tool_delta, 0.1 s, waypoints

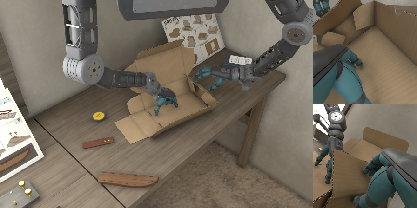R 231 868 1165, -62 78 10, -75 -62 22, 59, tips 16 16 125, 20 88 126, 4 91 125, -12 90 121. L 59 953 1088, 0 100 1, -85 0 -53, 69, tips 15 11 122, 15 -103 125, 6 -43 74, -10 -40 66. Base. Camera 966, 1 65 76, 100 -1 0

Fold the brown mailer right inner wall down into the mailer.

R503501504507513477480t501512498i501489499m500492500r500493500 L501503508500500499497t500497502i500497499m500500500r499500500 B500501500
